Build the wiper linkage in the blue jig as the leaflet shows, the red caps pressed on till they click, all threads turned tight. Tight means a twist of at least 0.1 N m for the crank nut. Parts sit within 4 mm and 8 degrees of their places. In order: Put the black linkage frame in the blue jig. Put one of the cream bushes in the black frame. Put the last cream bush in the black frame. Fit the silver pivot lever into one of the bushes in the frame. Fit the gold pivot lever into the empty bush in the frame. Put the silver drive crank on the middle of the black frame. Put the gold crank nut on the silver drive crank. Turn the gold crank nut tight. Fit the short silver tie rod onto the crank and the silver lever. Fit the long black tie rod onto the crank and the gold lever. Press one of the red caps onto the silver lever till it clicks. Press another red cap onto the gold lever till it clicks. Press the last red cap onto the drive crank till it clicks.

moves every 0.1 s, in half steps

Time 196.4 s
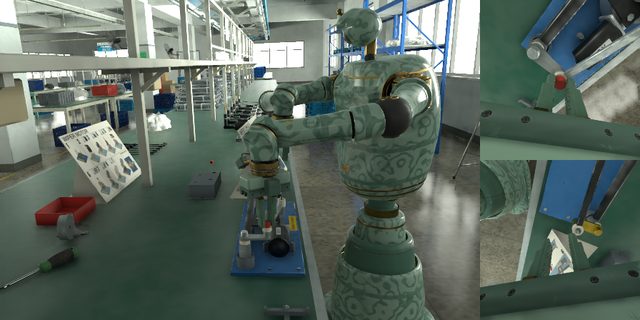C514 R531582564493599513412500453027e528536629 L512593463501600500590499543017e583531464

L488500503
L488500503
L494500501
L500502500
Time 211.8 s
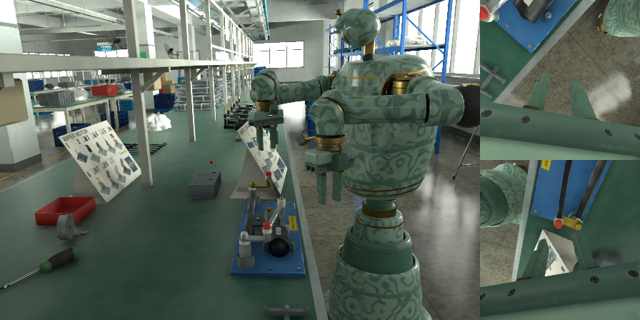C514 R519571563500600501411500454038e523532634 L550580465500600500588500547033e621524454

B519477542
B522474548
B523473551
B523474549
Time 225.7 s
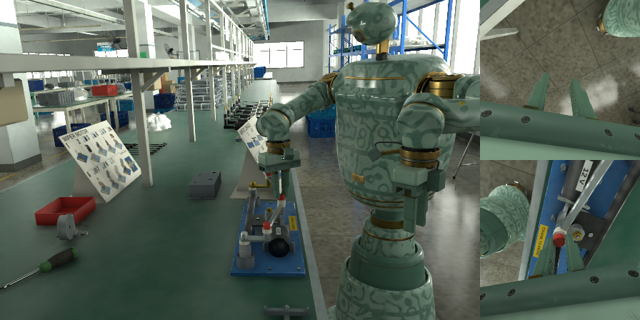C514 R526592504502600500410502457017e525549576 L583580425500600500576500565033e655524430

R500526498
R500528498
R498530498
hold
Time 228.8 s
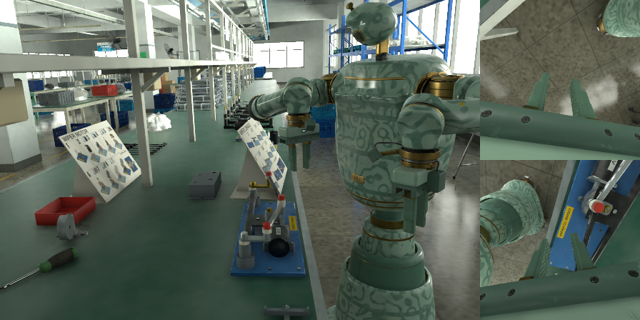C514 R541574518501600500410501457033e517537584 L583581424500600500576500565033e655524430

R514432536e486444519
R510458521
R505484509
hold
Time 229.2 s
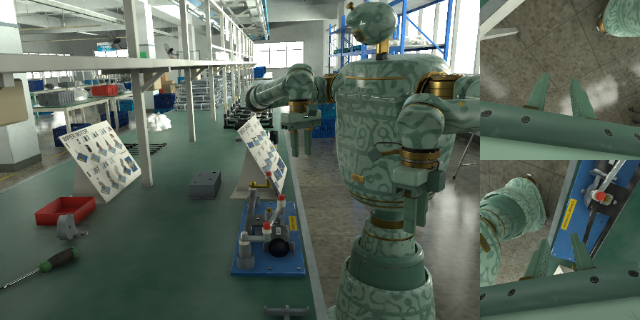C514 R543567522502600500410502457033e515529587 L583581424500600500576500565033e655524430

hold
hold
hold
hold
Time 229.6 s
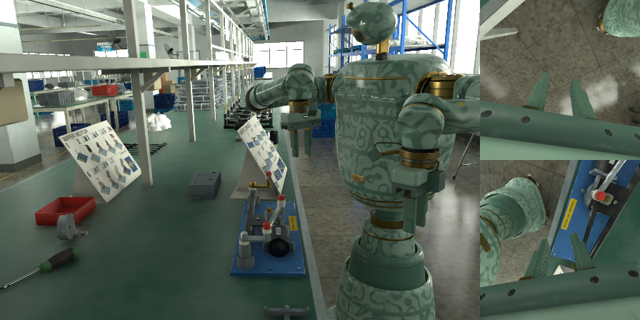C514 R543567522502600501410502457033e515529587 L583581424500600500576500565033e655524430

hold
hold
hold
hold
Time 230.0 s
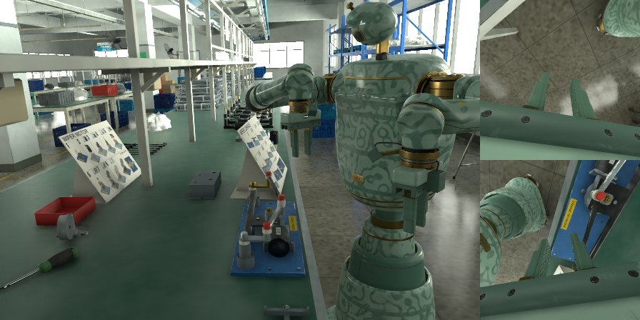C514 R543567522502600501410502457033e515529587 L583581424500600500576500565033e655524430

done
